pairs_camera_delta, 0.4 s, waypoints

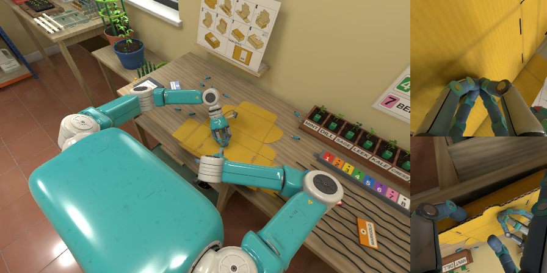R 61 108 773, 21 7 98, 14 -99 5, 42, tips 0 -29 112, 97 0 108, 0 27 111, -96 0 109. L 85 32 884, 28 93 25, 88 -15 -45, 1, tips 0 8 124, 6 0 123, 0 -6 123, -9 0 124. Base. Camera 733, 3 -61 -79

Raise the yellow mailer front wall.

R: position x=+23 y=-28 z=+14 rotation rx=+1.5 ry=+0.9 rz=-0.1 grip=-18 thumb thumb_x=+0 thumb_y=+7 thumb_z=-4 index index_x=+0 index_y=+0 index_z=+0 middle middle_x=+0 middle_y=+1 middle_z=+0 ring ring_x=+0 ring_y=+0 ring_z=+0 | L: position x=-1 y=+7 z=+8 rotation rx=+0.0 ry=-0.5 rz=+0.4 grip=-1 thumb thumb_x=+0 thumb_y=-1 thumb_z=+0 index index_x=+3 index_y=+0 index_z=+0 middle middle_x=+0 middle_y=-1 middle_z=+2 ring ring_x=+3 ring_y=+0 ring_z=-1 | base forward=+0 left=+0 turn_left=+0.0
